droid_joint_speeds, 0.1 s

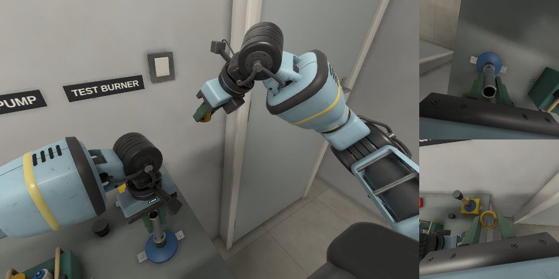R joints 94 49 -41 114 -113 96 34, 550 -251 325, 62 19 -76, 30 -95 0, 35. L joints 110 1 -93 81 -90 87 -92, 466 -66 111, 0 0 -100, -14 99 0, 24. Torso joints 453. Base. Camera 163 -44 538, 72 -41 -55, -50 -87 0

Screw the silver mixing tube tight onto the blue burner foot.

[0.00, 0.00, 0.00, 0.00, 0.00, 0.00, 0.00, 0.72, 0.00, 0.00, 0.00, 0.00, 0.00, 0.01, -2.25, 1.00, 0.000, 0.000, 0.000, 0.00]
